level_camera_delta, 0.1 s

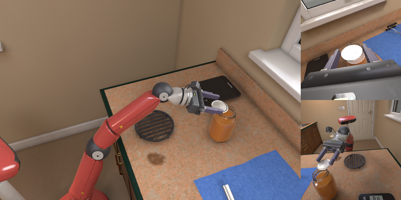R 258 674 622, 96 28 -1, -1 0 -100, 66. Camera 1791, 0 72 69, 100 0 0

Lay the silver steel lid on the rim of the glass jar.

R523509498501500498496
